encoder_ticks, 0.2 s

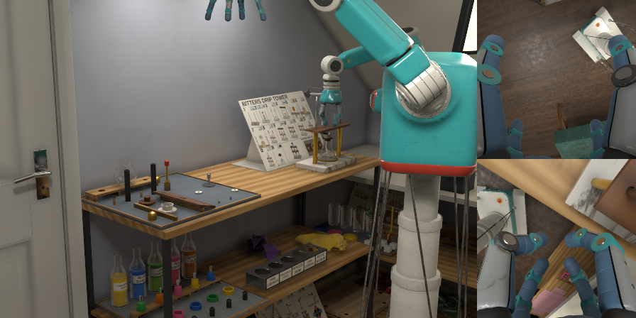R joints 28 106 -39 118 -81 72 -23, 324 -489 1065, 0 0 -100, -66 -76 0, 29, tips 0 -22 122, 21 0 122, 0 21 122, -22 0 122. L joints 138 34 -137 29 -25 115 -78, 504 238 1464, 0 0 -100, 0 -100 0, 126, tips 0 73 123, 73 0 123, 0 -73 123, -73 0 123. Torso joints 559. Base. Camera 91 1849 1493, 24 -94 -24, -97 -24 0
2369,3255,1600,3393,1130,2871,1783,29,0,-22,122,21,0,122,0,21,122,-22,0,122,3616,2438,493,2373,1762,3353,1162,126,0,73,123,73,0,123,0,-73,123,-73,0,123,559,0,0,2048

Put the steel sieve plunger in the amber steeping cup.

2464,3099,1565,3314,1046,2968,1828,29,0,-22,123,22,0,123,0,22,123,-22,0,123,3614,2436,493,2365,1762,3358,1160,126,0,73,123,73,0,123,0,-73,123,-73,0,123,559,0,0,2048
